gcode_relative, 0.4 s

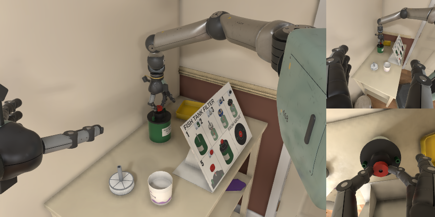R 468 -657 997, -1 0 -100, -61 -79 1, 26, tips 0 -23 144, 23 78 145, 0 22 146, -23 85 143. L 580 85 1434, -15 -95 -29, -98 18 -7, 126, tips 0 76 145, 23 -74 147, 0 -74 147, -23 -74 147. Base. Camera 364 466 1713, 6 -84 -54, -100 -5 -3

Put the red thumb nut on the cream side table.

T1 G91 G1 X0.0 Y0.6 Z4.5 A0.0 B0.0 C0.0 S11.5
